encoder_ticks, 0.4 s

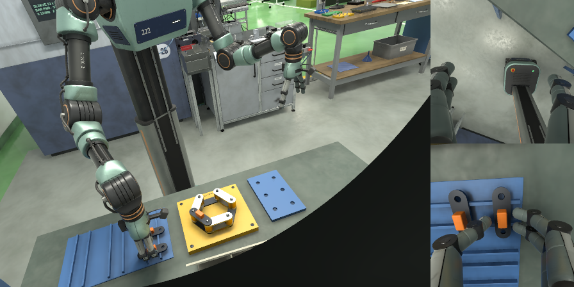R joints 10 28 68 28 -80 20, 448 -454 42, 0 0 -100, 86 -51 0, 30, tips 0 -24 146, 12 22 146, -12 23 146. L joints 18 4 97 4 -115 91, 497 260 210, 0 0 -100, 0 -100 0, 126, tips 0 75 145, 12 -74 147, -12 -74 147. Torso joints 945. Base. Camera 937 -578 680, -61 55 -58, 73 67 -14
2157,2362,2820,2365,1139,2280,30,0,-24,146,12,22,146,-12,23,146,2250,2096,3154,2099,740,3079,126,0,75,145,12,-74,147,-12,-74,147,945,0,0,2048

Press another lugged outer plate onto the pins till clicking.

2160,2356,2803,2359,1153,2274,30,0,-24,146,12,23,146,-12,23,146,2250,2096,3154,2099,740,3079,126,0,75,145,12,-74,147,-12,-74,147,945,0,0,2048
